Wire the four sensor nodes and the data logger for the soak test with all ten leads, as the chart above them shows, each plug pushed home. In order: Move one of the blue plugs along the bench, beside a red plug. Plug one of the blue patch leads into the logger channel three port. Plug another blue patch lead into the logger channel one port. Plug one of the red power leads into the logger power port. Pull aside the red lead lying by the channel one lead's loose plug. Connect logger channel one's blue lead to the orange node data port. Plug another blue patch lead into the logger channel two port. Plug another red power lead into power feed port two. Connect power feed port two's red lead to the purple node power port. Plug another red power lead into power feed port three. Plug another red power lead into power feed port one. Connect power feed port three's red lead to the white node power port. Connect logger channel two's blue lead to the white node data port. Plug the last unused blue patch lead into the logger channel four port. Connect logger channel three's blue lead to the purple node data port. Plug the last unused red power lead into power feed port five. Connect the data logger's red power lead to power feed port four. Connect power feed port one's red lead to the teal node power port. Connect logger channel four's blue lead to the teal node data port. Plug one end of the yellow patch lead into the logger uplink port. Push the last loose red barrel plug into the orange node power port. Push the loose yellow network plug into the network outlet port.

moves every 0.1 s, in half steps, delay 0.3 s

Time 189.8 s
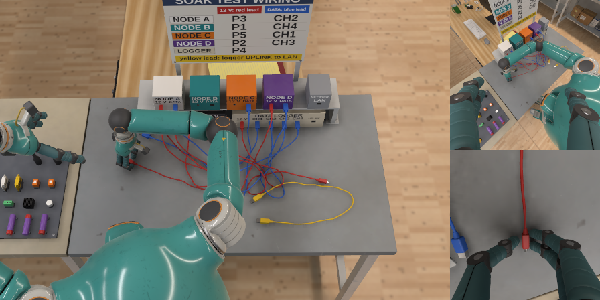C560 R417886462496600499459498409015t500483646i512515646m488514647e494831454 L405752401544578545572501430126t500575645i512426647m488426647e332761354

Rt500504498i500498499m500497498
Rt500509496i500495498m500494497
Rt500515494i500492496m500491495
Rt500515494i500491496m500490496
hold
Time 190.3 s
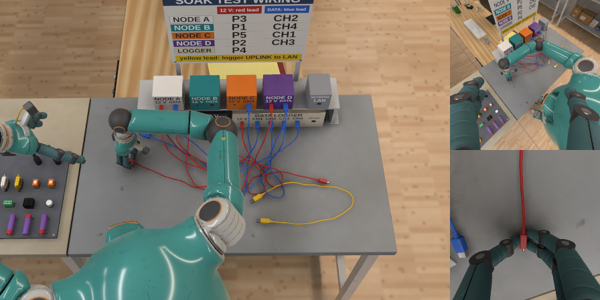C560 R417885462496600499459498409009t500484646i512511647m488509647e494831454 L405752401544578545572501430126t500575645i512426647m488426647e332761354

hold
R501488494498502501500t500520491i500486494m500485493
R505464492498510501500t500525487i500482491m500481490e505476504
R508432490498526501500
R518414484497542499500i500481491m500480490
R540404484499552498500
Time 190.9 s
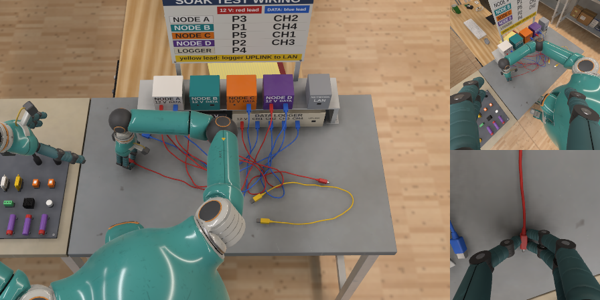C560 R417885462496600499459497409006t500486645i512510646m488509646e494831454 L405752401544578545572501430126t500575645i512426647m488426647e332761354

R560398493499558498500
R577404501499558498500e568440499
R590412507499556498500e585424492
R601430517497554499500e594434481
R609444526497554499500
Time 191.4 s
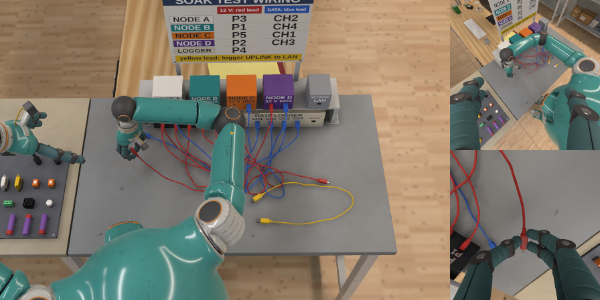C560 R425862458495600500427496432006t500487645i512510646m488509646e501820456 L405752401544578545571501430126t500575645i512426647m488426647e332761354

R614462534499552498500
R615478543499546498500
R604496555499530498500
R584512565499514498500
R554530567
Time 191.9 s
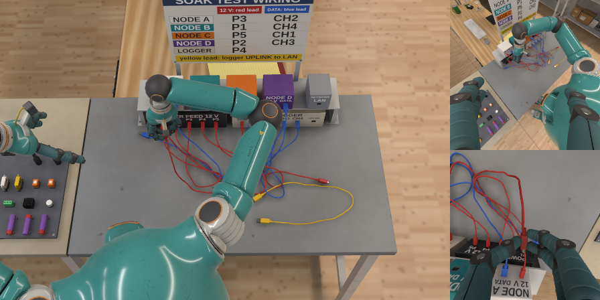C560 R453844463495600503403496477006t500487645i512510646m488509646e527805449 L405752401544578545571501430126t500575645i512426647m488426647e332761354

R529540565
R511538552
R502530534
R500516514
hold
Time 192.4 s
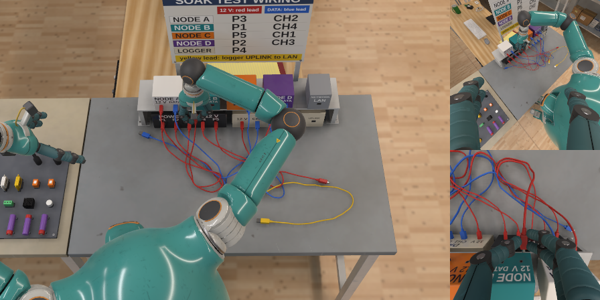C560 R473848480496600502400496492006t500487645i512510646m488509646e539804442 L405752401544578545572501430126t500575645i512426647m488426647e332761354

R500500500
hold
hold
R500500512
R499502522501500502500
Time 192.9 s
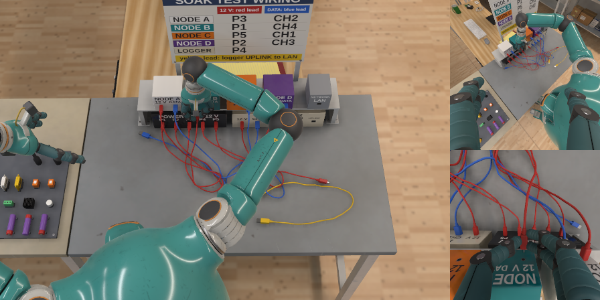C560 R473852484496600502400497491006t500487645i512510646m488509646e538806443 L405752401544578545572501430126t500575645i512426647m488426647e332761354

R499502522
R500502519
R499500517
R500500514
R500498514502500499500
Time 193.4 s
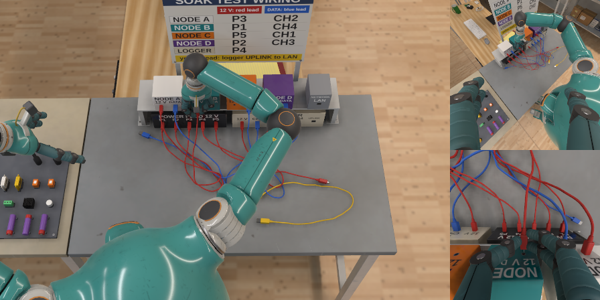C560 R473852488496600502400496491006t500487645i512510646m488509646e536807444 L405752401544578545572501430126t500575645i512426647m488426647e332761354

R500500519
R499500522
R499500522
R500500519
hold
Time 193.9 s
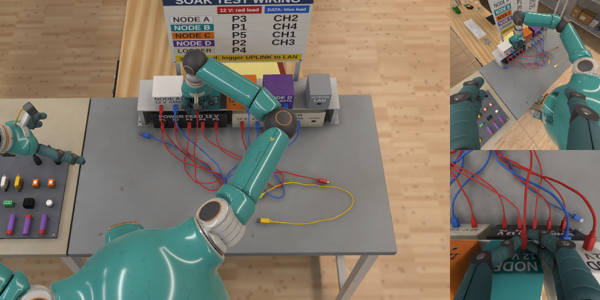C560 R473852490496600502400496491006t500487645i512510646m488509646e534807445 L405752401544578545571501430126t500575645i512426647m488426647e332761354

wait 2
R500498512t500519491i500486494m500485493
R502498506t500507497i500495498m500495498
R499496503t500499500i500501500m500501500
R500490500t500498500i500502500m500502500
R500478493t500497500i500503500m500503500
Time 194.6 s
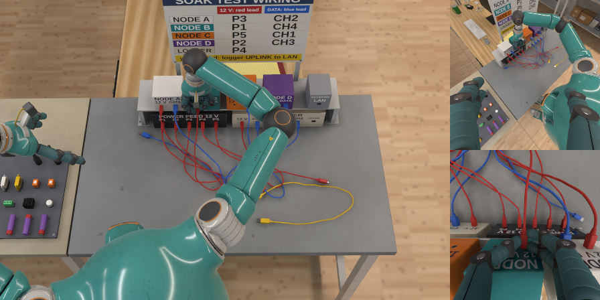C560 R473852491496600502400497491006t500487645i512511646m488509646e534808446 L405752401544578545572501430126t500575645i512426647m488426647e332761354

R499466487t500496500i500504500m500504500e504478495
R488464481502496499500t500489500i500512500m500514500
R473468479502492499500t500492500
R444484483504484500500
R417494489509476499500t500498500
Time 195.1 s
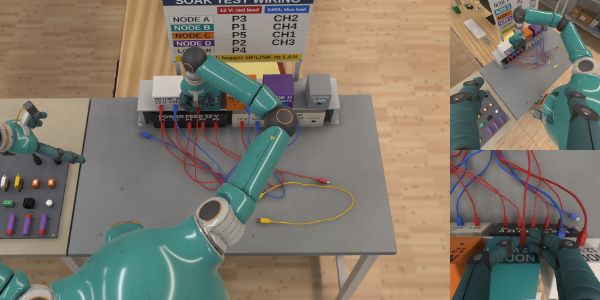C560 R473847489496600503400496491016t500482645i512515647m488514647e535805445 L405752401544578545572501430126t500575645i512426647m488426647e332761354

R395500491511468498500
R380504490513464499500
R382516489513464499500
R391532488512468500500
R415560492508474502500
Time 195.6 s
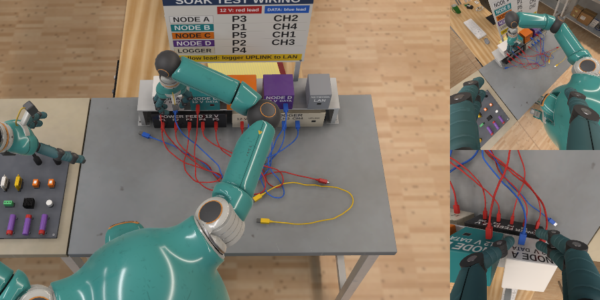C560 R452844486496599509405499470034t500474645i512525647m488525647e523806451 L405752401544578545572501430126t500575645i512426647m488426647e332761354

R437582495507480503500
R460592497506488501500e482540502
R476586499504492502500
R486566497
R492546498501498502500
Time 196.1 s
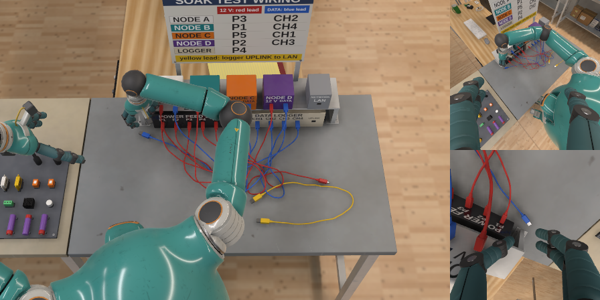C560 R428859484493598517415503447034t500474645i512525647m488525647e504814456 L405752401544578545572501430126t500575645i512426647m488426647e332761354

R494524499
hold
hold
hold
hold
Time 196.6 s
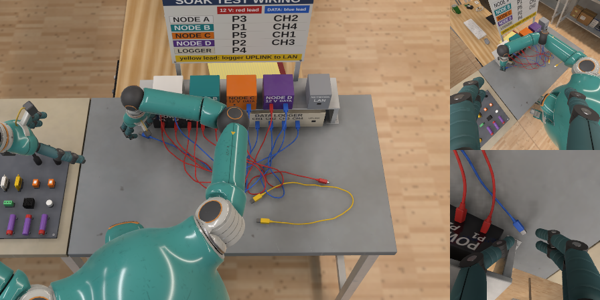C560 R425872484492598518417503445034t500474645i512525647m488525647e502821456 L405752401544578545572501430126t500575645i512426647m488426647e332761354

R506516506
R510534512500502500500
R510546515500504500500
R506546513502504499500
R504538507
R501526502500500500500
R500514500
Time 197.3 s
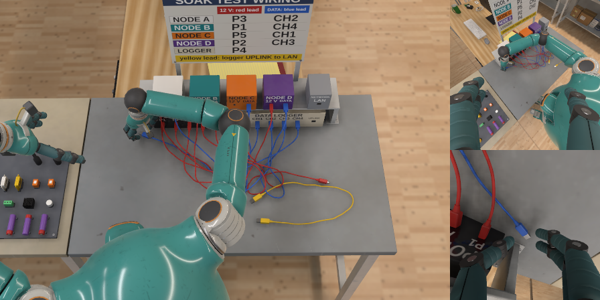C560 R426878486492598518416503446034t500474645i512525647m488525647e503824455 L405752401544578545572501430126t500575645i512426647m488426647e332761354

hold
hold
hold
R498500494496490500500i500499500m500499500
R500500488491478501500t500507498i500494498m500494498
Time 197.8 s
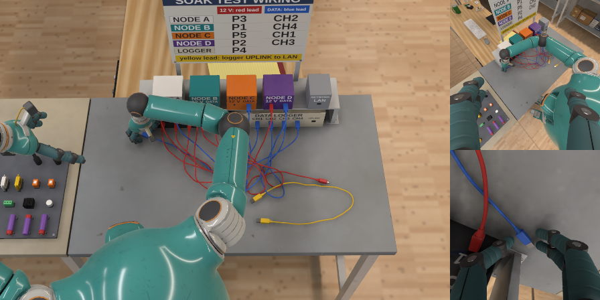C560 R427885487493598518416504446034t500474645i512525647m488525647e503827455 L405752401544578545572501430126t500575645i512426647m488426647e332761354

R501502487490474499500t500503500i500497500m500496500
R501502487490474499500t500506499i500496499m500495499
R500502488491472496500t500513496i500490497m500489497
R498500489492472495500t500501500i500499500m500498500
R498500489492474495500t500504499i500496500m500496499
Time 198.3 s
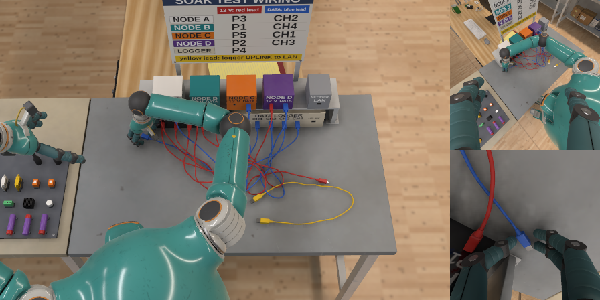C560 R427885485491599511425500434027t500478645i512522646m488521646e503827454 L405752401544578545572501430126t500575645i512426647m488426647e332761354

R499502491492474495500t500500501i500499501m500500501
R500502493494474494500t500500501i500499501m500500501
R499504491496478493500i500501501m500500501
R500506496498488497500t500497501i500502500m500502500
R501506497i500502500
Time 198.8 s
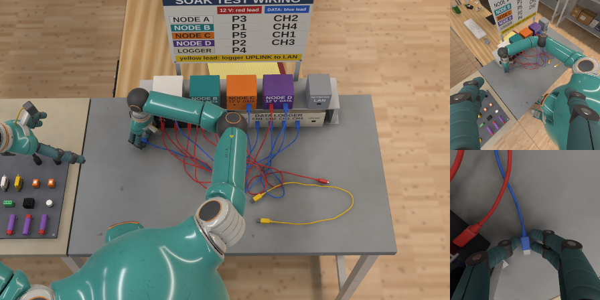C560 R427885482493600501444497417015t500484643i512516645m488516645e501827455 L405752401544578545572501430126t500575645i512426647m488426647e332761354

Rt500497501i500502500m500503500
Rt500495502i500503501m500503501
Rt500494502
Rt500493502
R501504502500498500500t500493502
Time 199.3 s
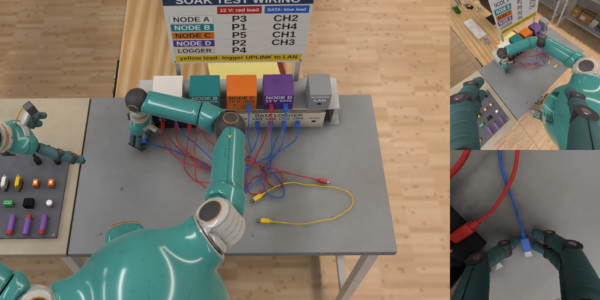C560 R427886481495600499451497413019t500483644i512519646m488519646e500827455 L405752401544578545572501430126t500575645i512426647m488426647e332761354

R499502503500494500500t500492502
R498500504500490500500
R497504502500488500500t500494502
R498508501500488500500
hold
hold
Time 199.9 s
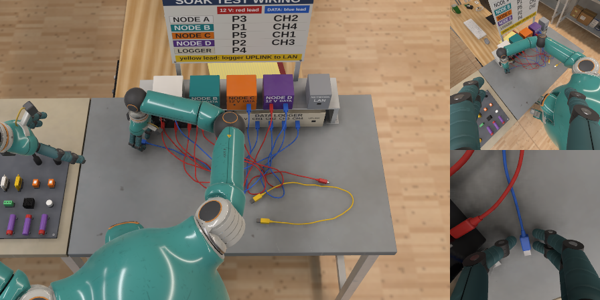C560 R426885481495600499456497410026t500477646i512520647m488520647e499827455 L405752401544578545572501430126t500575645i512426647m488426647e332761354

Rt500498501
hold
Rt500503501i500496500m500496500
R498508501t500505500i500495500m500495500
Rt500506500i500495500m500495500
Rt500506500i500495500m500495500
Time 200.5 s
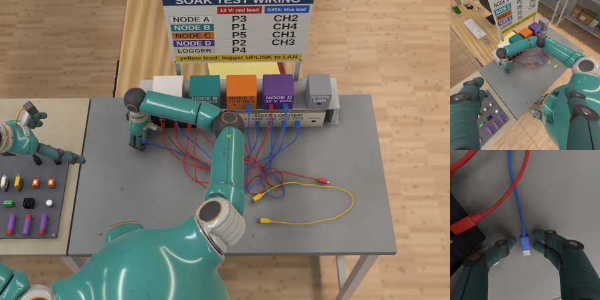C560 R426885481496600499460498409026t500477646i512520647m488520647e499827455 L405752401544578545572501430126t500575645i512426647m488426647e332761354

Rt500506500i500495500m500495500
Rt500506500i500495500m500494500
Rt500507499i500495500m500494500
Rt500502499i500497500m500499499
Rt500507497i500496498m500495498
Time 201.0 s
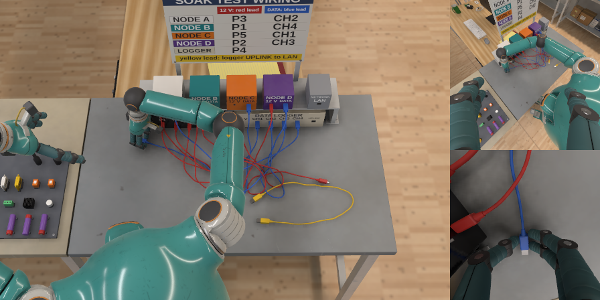C560 R426885481495600500460498408013t500482646i512513647m488513647e499826455 L405752401544578545572501430126t500575645i512426647m488426647e332761354

Rt500513495i500492496m500491496
Rt500517493i500490495m500489495
hold
hold
R500490493497504499500t500517492i500489495m500487494
R498474482497508499500t500525487i500483492m500481491
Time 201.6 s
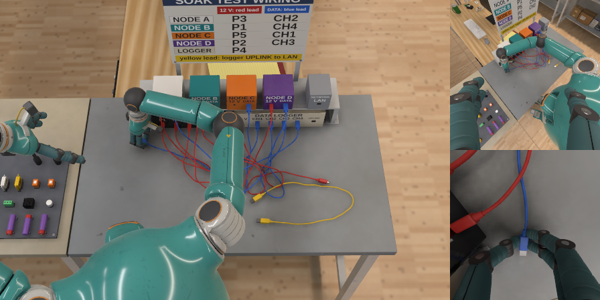C560 R426886481495600500460498408008t500485645i512510646m488511647e499827455 L405752401544578545572501430126t500575645i512426647m488426647e332761354

R494464464500520500500t500523489i500484493m500482492e508480502
R494468442498534501500t500518492i500488495m500486494e513482501
R511460424498548501500
R534448419497556499500
R562438423497560499500t500519491i500486494m500484493
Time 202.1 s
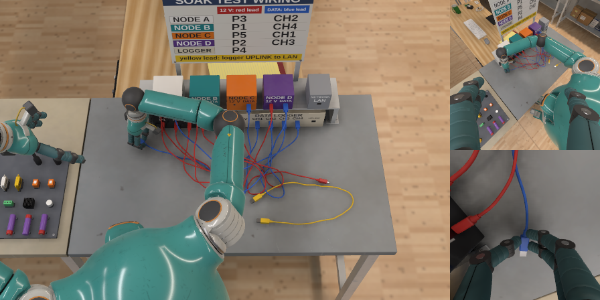C560 R425881477495600499453497412007t500486645i512509646m488511646e499824455 L405752401544578545572501430126t500575645i512426647m488426647e332761354

R583432433497562499500t500521489i500484493m500483492
R599430451497564499500t500524488i500482492m500481491
R609432474497564499500t500525487i500482491m500480490
R616436496497560499500
R614442516499552498500
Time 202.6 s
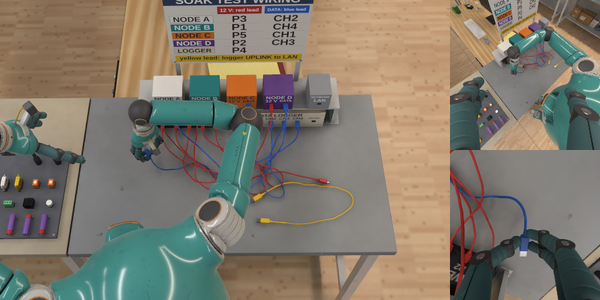C560 R437866457495600502416496446007t500486645i512510646m488511647e514817454 L405752401544578545571501430126t500575645i512426647m488426647e332761354

R608452543499538498500
R599464567499520498500
R587476582500508500500t500522488i500483492m500481491
R573488582500502500500t500517492i500487494m500485494
R554506577
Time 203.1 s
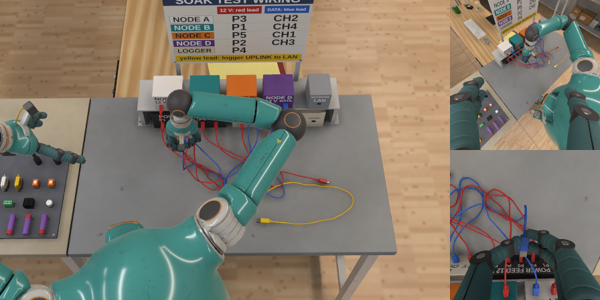C560 R467850457496600504400496493006t500487645i512509646m488511647e542802440 L405752401544578545571501430126t500575645i512426647m488426647e332761354

R532526570t500520490i500485493m500483492e496506505
R513534554t500519491i500486494m500484493e486516516
R502528537e486518516
R499520517t500518492i500487494m500485493e492512510
hold
